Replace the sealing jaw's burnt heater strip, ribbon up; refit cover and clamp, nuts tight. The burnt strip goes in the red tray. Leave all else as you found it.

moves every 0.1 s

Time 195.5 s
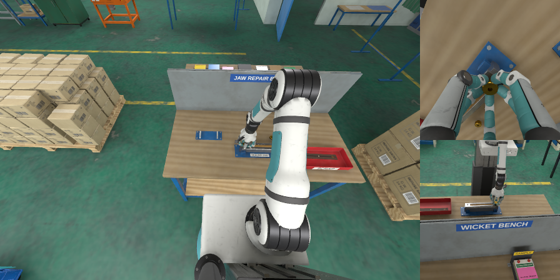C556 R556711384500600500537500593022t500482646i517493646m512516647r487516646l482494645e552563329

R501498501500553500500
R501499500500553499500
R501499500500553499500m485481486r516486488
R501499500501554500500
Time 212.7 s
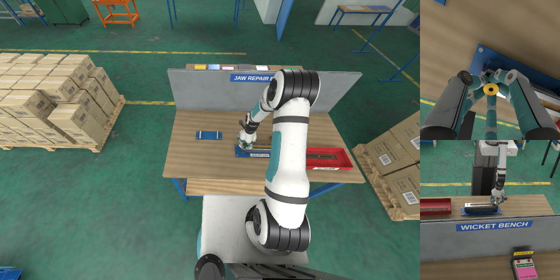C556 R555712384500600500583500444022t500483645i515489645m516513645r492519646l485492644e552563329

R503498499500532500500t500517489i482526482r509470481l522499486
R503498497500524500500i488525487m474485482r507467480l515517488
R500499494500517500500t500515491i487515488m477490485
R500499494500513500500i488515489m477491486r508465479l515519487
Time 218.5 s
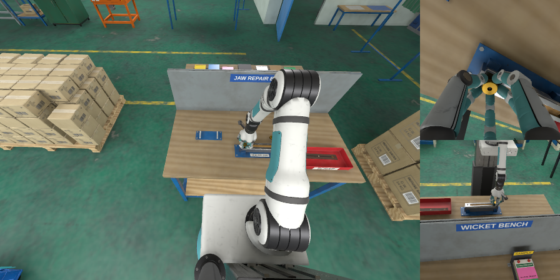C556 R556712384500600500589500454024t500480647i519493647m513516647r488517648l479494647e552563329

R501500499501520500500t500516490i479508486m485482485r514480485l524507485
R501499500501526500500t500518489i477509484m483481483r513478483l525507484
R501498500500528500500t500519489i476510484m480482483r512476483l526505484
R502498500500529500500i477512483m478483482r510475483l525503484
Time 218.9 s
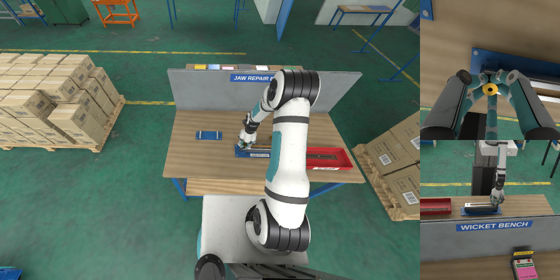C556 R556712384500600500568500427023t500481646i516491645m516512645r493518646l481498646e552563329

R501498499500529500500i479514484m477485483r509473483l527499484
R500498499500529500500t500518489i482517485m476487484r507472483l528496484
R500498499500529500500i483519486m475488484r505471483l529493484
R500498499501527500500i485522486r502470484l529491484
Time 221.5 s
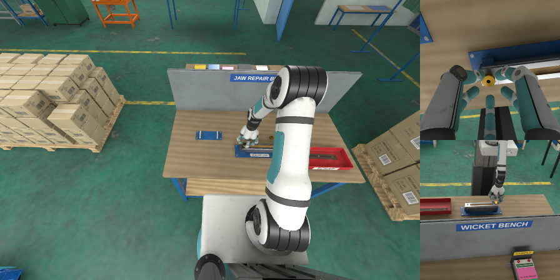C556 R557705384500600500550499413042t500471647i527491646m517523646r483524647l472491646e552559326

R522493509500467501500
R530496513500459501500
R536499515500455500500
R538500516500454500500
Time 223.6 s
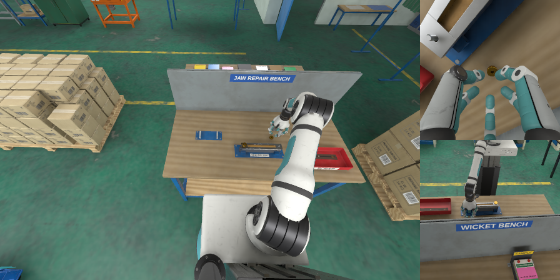C556 R613713411500600500513500599042t500471647i527491646m517523646r483524647l472491646e580590336

hold
R499503500
R499509501
R498518502
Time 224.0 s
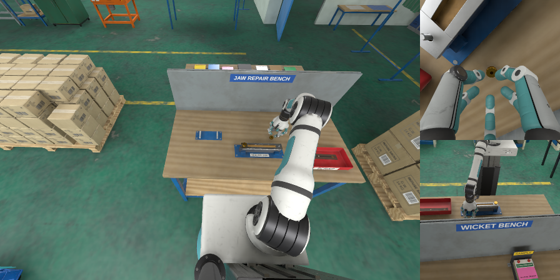C556 R613716412500600500513500599042t500471647i527491646m517523646r483524647l472491646e580591336

R498524502
R498523502
R499519501
R500516499
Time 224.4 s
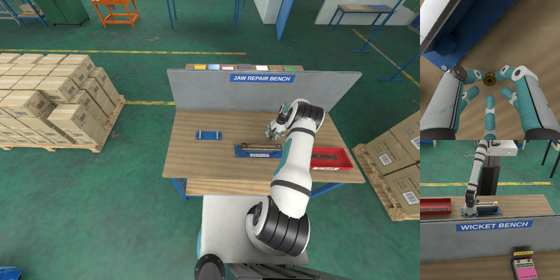C556 R612726413500600500513500599042t500471647i527491646m517523646r483524647l472491646e580600338

R500514499
R500511499
R499509499
R500505499
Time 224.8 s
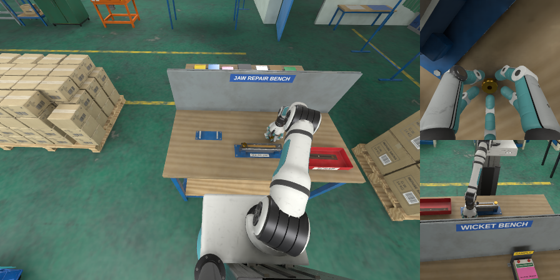C556 R612731413500600500513500599042t500471647i527491646m517523646r483524647l472491646e581604339

R500501499
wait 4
R499499499
hold
hold
hold
Rt500503500i498501500m499498500r501497500l502501500
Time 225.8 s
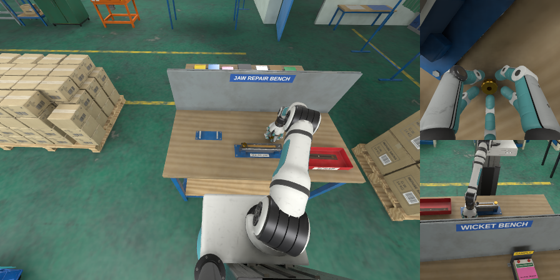C556 R612731413500600500513500599042t500471647i527491646m517523646r483523647l473491646e581605339

Rt500506500i495502500m497496500r504495500l506502500
Rt500509500i492503500m495493500r505492500l509503500
Rt500505500i491503500m494492500r503496500l507502500
Rt500505500i496502500m497496500r503495500l505502500
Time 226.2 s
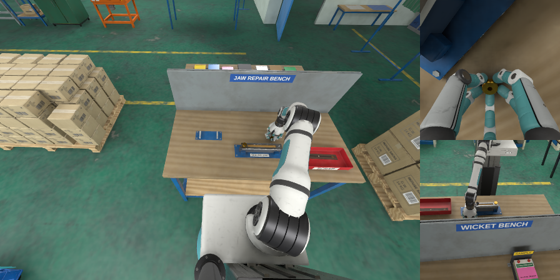C556 R612731413500600500513500599026t500479647i520493647m513517647r487518647l479493647e581605339

Rt500501500i499500500m498498500r501498500l501500500
Rt500504498i495501497m497497497r504495497l506502497
Rt500508496i489503495m494492495r507491494l511503494
Rt500510495i486504493m492489493r509488492l515504492
Ri487504493l514504493
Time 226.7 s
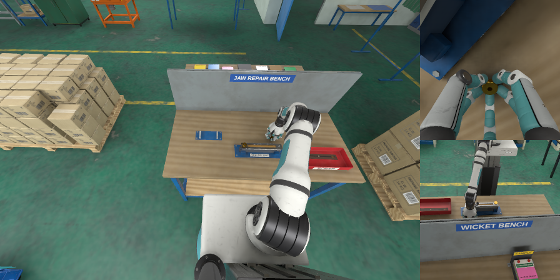C556 R612731413500600500513500599023t500480647i519494646m512516646r488516646l481494646e581605339

Rt500509495m493491494
hold
Rl513503493
hold
hold
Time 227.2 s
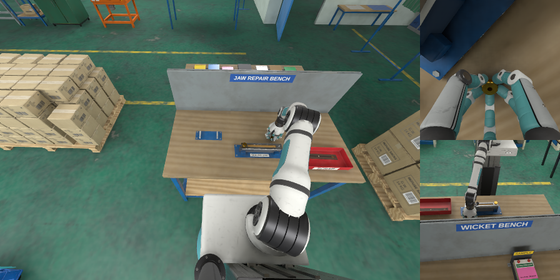C556 R612731413500600500513500599023t500481646i519494646m512515646r488516646l481494646e581605339

R499492499
R499486499500499500500
R500484499500494500500
R500486499500488500500
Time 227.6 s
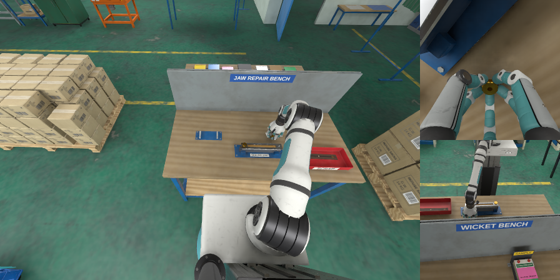C556 R612727413500600500510500600023t500481646i519494646m512515646r488516646l481494646e581601339

R500482499500479500500
R500476499500470500500
R500469499500460500500
R500464498500453500500
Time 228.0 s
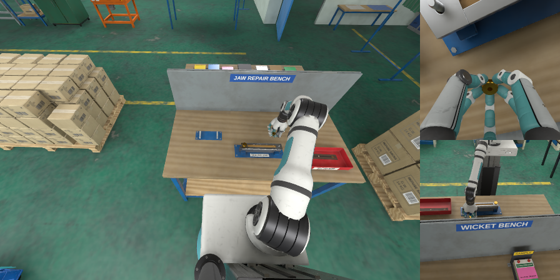C556 R612718413500600500468500595023t500481646i519494646m512515646r488516646l481494646e580594337

R499464496500449500500
R499468491499447500500i487503493r508490493l513502493
R500477482499447500500
R500486474500448500500
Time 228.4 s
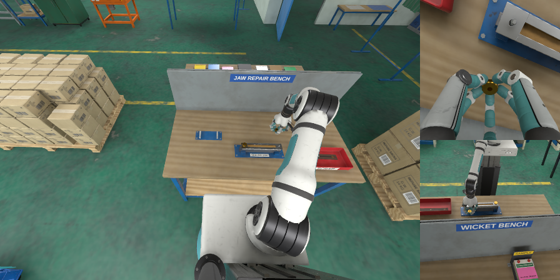C556 R612705409500600500411500546023t500480646i519494646m512515646r488516646l481494646e579582333

R500493467500449500500
R500496463500449500500
R500499462500449500500
R500499462500450500500
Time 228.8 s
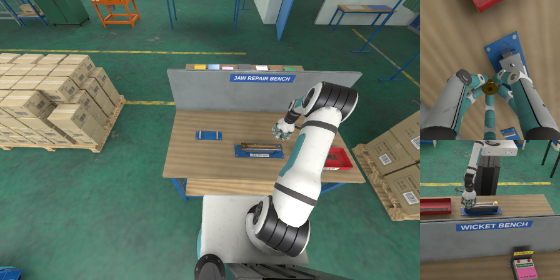C556 R613704395500600501404500473023t500480646i519494646m512515646r488516646l481494646e580571327

R499501467499457500500
R499503474499465500500
R500507483500477500500
R500508491500489500500
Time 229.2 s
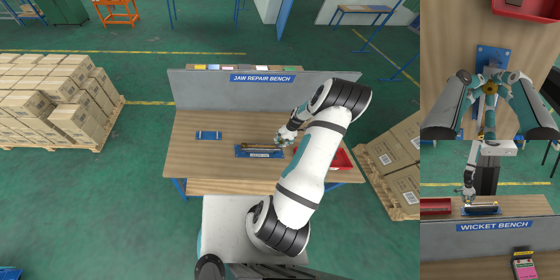C556 R613705384500600500429500429023t500480646i519494646m512515646r488516646l481494646e581567323

R499506496500496500500
Rl514501494
R500499499
hold
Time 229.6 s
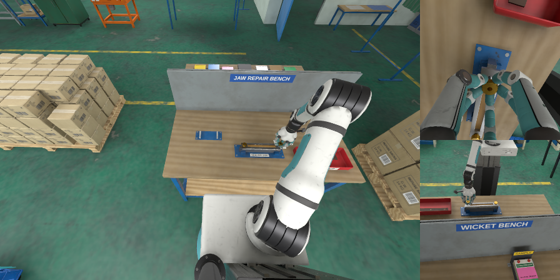C556 R613707383500600500432500427023t500480646i519494646m512515646r488515646l481493646e581567324

hold
R500500499
R500502499
R500503499500501500500
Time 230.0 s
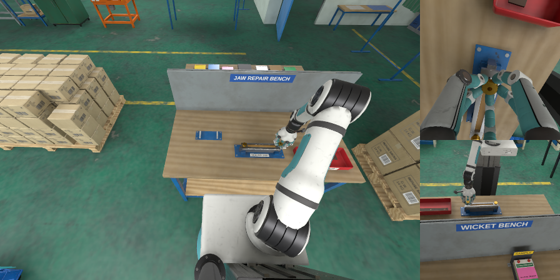C556 R613708383500600500432500427023t500480646i519494646m512515646r488515646l481493647e581568324

R500504499
R499504499
R499504499i486502493m493492495r508491494l514502493
R500503499
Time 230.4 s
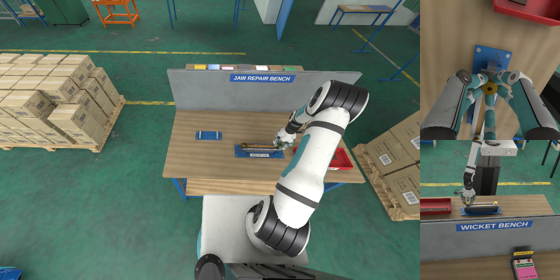C556 R613710383500600500431500427023t500480646i519493646m512515646r488515646l481493647e582569325

R500503499
hold
hold
hold
R499500499500505500500t500511494i484504491m491490493r509488492l516503491
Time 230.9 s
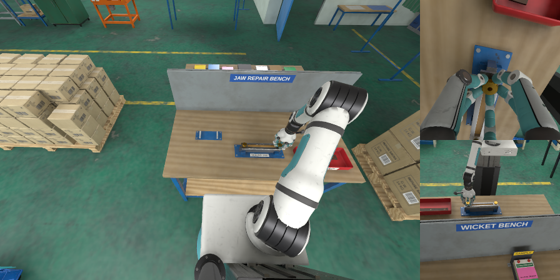C556 R613711383500600500431500427023t500480646i519493646m512515646r488516646l481494646e582570325

R500500499500512500500t500515492i479505487m488486489r512484489l521504487
R500500499500522500500i478506486m488485489r513484488l522504487
R499500499500531500500
R499499499500541500500
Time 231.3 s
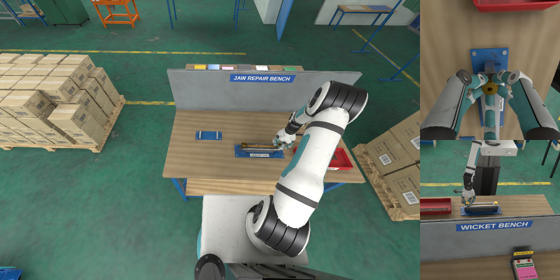C556 R613711383500600500413500451022t500481646i519494646m512515645r489515646l481494646e582570325

R500499499500549500500r512484488
R500499499500553500500m487486489l522503487
R500499499500554500500
R500499499500554500500
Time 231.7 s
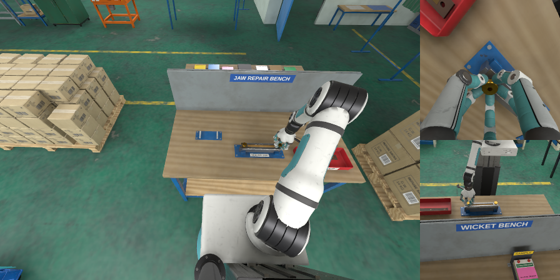C556 R613711383500600500403500523022t500481646i519494646m512515645r489515646l481494646e582570325

R499499499500554500500
R499499499500554500500
R500499499500554500500
R500499499500554500500
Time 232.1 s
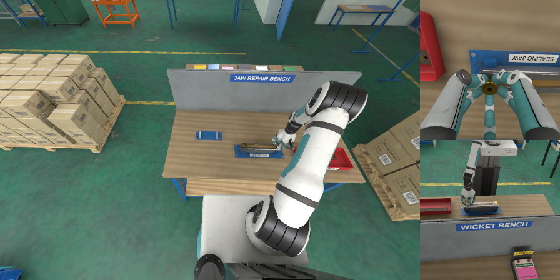C556 R613711383500600500448500586022t500481646i519494646m511515645r489515646l481494646e582570325

R499499499500554500500
R499499499501554500500
R499500499501554500500
R500499499500554501500
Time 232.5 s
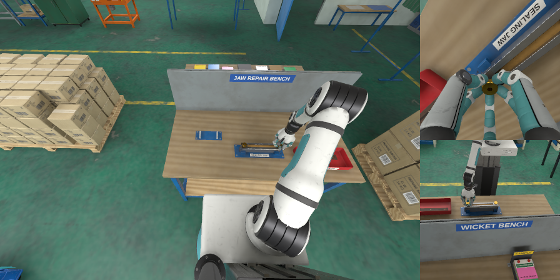C556 R613711383500600500524500597022t500481646i519494646m511515645r488515646l481494646e582570325

R499499499500554501500
R499499499500554500500
R499499499500554500500
R499499499500554500500
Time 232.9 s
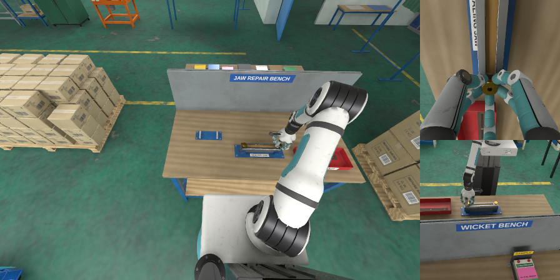C556 R613711383500600500586500551022t500481646i519494646m511515645r488515646l481494646e582570325

R499499499500554500500
R499499499500554500500
R499499499500554500500
R499499499500554500500
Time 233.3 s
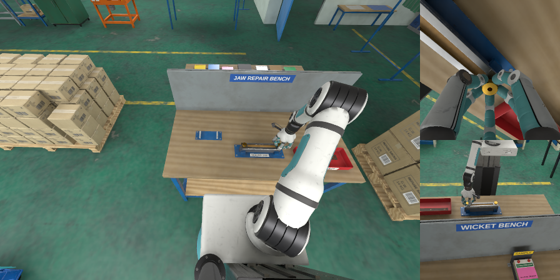C556 R613711383499600500597500474022t500481646i519494646m511515645r488515646l481494646e582570325

R499499499500554499500
R499499499500554499500i478504487m488486490l523502487
R499499499500554500500
R499499499500555500500
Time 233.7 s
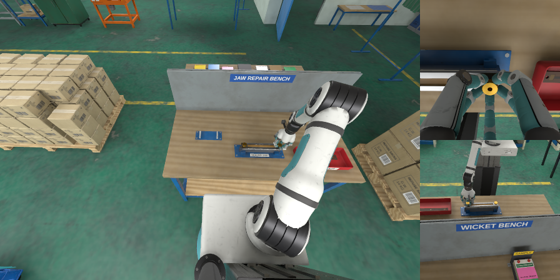C556 R613711383500600500550500413022t500481646i519494646m511515646r488515646l481494646e582570325

R499499499500555500500
R499499500500553500500
R499499500500538500500
R499499499500517500500
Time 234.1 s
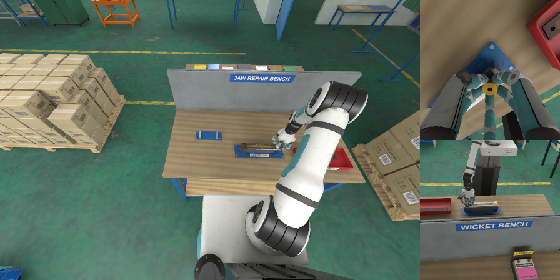C556 R613711383499600500481500402022t500481646i519493646m512515646r489515646l481494646e582570325

hold
hold
Rt500510495i485503492m492490494r509490493l515502492
R499499500500498499500t500502499i496501499m498498499r502497499l504500499
R499500500500496499500t500499500i501500500m500501500r499500500l499500500
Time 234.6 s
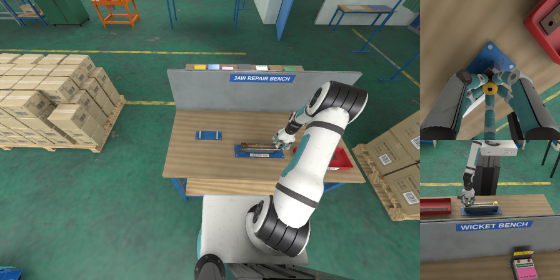C556 R613711383500600500478500402023t500480646i520493646m512516646r488516646l481494646e582570325

R499500499500492500500
R500500499500475500500t500499499i500499499m500500499r500500499
R500500499500457500500i500499499m500500499r500501499l499500499
R500499499500447500500t500497500i502498500m502502500r499504500l496499500
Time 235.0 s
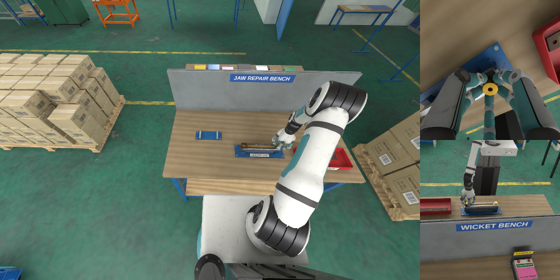C556 R613711383500600500513500401027t500478646i521493646m513518646r486517646l480494646e582570325

R500499499500445500500t500497500m503502500
R500499499500446500500i502499500l498499500
R500499499500446501500i501500500m501501500l499499500
R500498499500446501500t500499500r499501500
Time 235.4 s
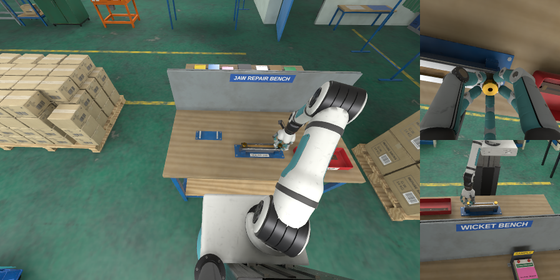C556 R613711383500600500580500440033t500475646i523492646m515519646r486520646l477492646e582570325

R500498499500446500500i501500500m500501500l499500500
R499499499501446500500t500499501m500501501l499500501
R499499499501445500500i501500501
R500499499500445500500
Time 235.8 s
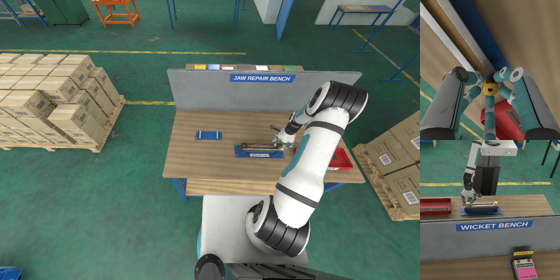C556 R613711383500600501599500515035t500474647i524492646m515521647r485520646l476492647e582570325

R500499499500446500500
R500499499500446500500
R500499499500446500500
R500499499500446500500
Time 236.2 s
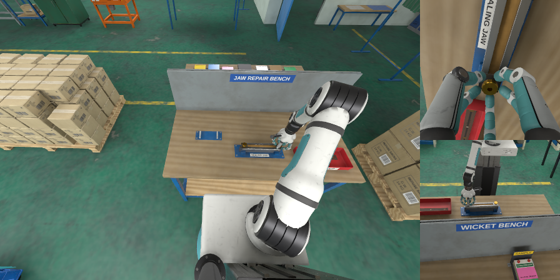C556 R613711383500600500558500581035t500474647i525492647m515521647r485521646l476492647e582570325

R500499499500446500500
R500499499500445500500
R499499499500445500500
R499499499500446500500
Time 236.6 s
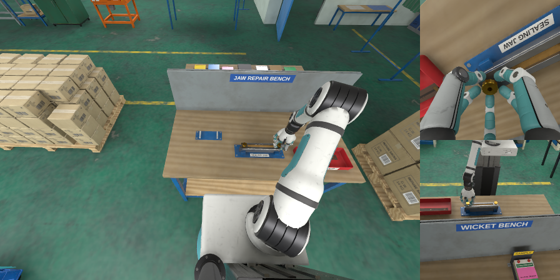C556 R613711383500600500482500598035t500474647i525492647m515521647r485521646l476492647e582570325

R500499499500446500500
R500499499501446500500
R500499499501446500500
R500499499500446500500
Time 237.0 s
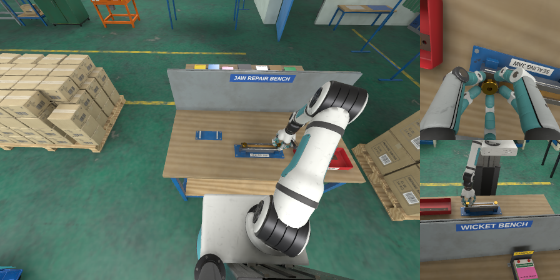C556 R613711383500600500417499556035t500474647i525492647m515521647r485521646l476492647e582570325

R500499499500446499500
R499499499500445500500
R499498499500445500500
R500499499500446500500
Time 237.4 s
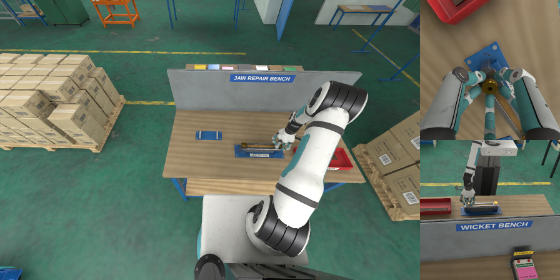C556 R613711383500600500402500480035t500474647i525492647m515521647r485521646l476492647e582570325

R500499499501446500500
R500499499501456500500
R500499499500477500500
R500499499500493500500
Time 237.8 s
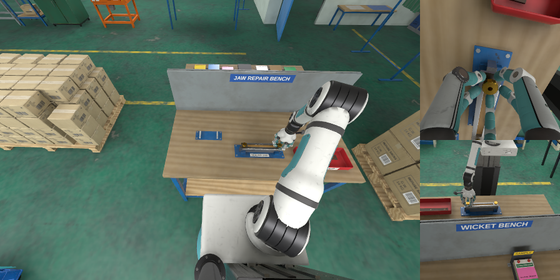C556 R613711383500600500431500428035t500474647i525492647m515521647r485521646l476492647e582570325

hold
hold
R499499499500501500500t500504500i496502500m498497500r502498501l504501500
R499499499500502500500t500505500i495502500m497496500r503497501l505502500
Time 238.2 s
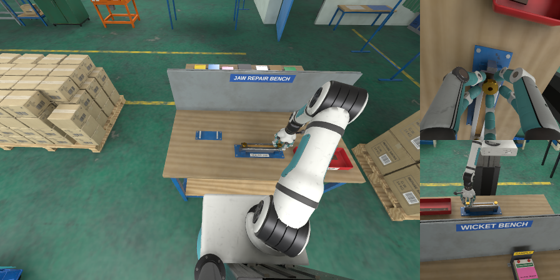C556 R613711383500600500431500428034t500475647i524492647m515520647r485520646l476492647e582570325

R500499499500503500500t500505500i494502500m497495500r503496500l506502500
R500499499500504500500t500505500i494502500m496495500r504495500l505502500
R499499499500508500500t500503498i494502497m497496497r503496497l505502497
R499499499500515500500t500507496i489504493m494491494r506491494l510503494
